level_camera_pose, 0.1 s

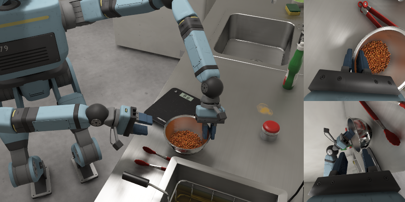R -29 829 799, 94 34 4, -34 94 -2, 42. L 192 889 806, -5 86 -50, -100 -6 0, 16. Camera 956, -1 67 74, 100 1 0
R493707450594534504466594498042 L548722452495586450400494500016

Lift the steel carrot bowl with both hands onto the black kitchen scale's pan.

L544723451495586450400494501000
